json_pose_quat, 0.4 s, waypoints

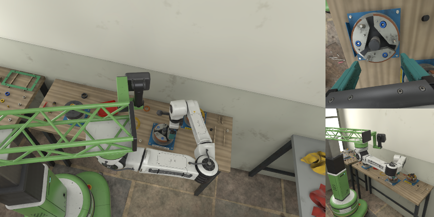R 642 226 100, 0 0 -100, 25 97 0, 94. Base. Camera 374 -378 1313, 16 52 -84, 98 -15 10
{"arm": {"position": [0.642, 0.226, 0.100], "rotation": [0.001, 0.127, 0.992, -0.001], "gripper": 0.094}, "base": [0.000, 0.000, 0.000]}

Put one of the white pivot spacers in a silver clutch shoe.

{"arm": {"position": [0.617, 0.224, 0.121], "gripper": 0.054}}
